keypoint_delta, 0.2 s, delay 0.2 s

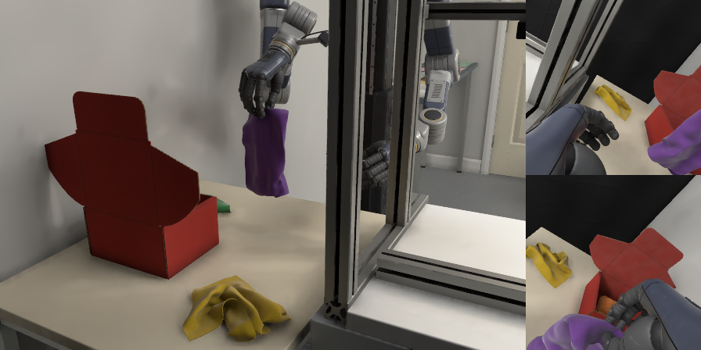R -5 269 1161, -11 99 -11, -67 -15 -73, 3, tips 15 40 122, 21 58 124, 4 59 124, -13 55 122, -28 57 110. L 189 397 1141, -92 38 9, 9 0 100, 50, tips 15 -14 124, 21 -79 125, 4 -79 125, -13 -80 122, -28 -81 110. Base. Camera 549, -1 34 94, 100 3 0

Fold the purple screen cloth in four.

R500525535502500500512502504t501501500i500499500m500500501r500500500l500501500 L508504495500500504499500495t500500500i500500500m500500500r500500500l500500500 B500500500
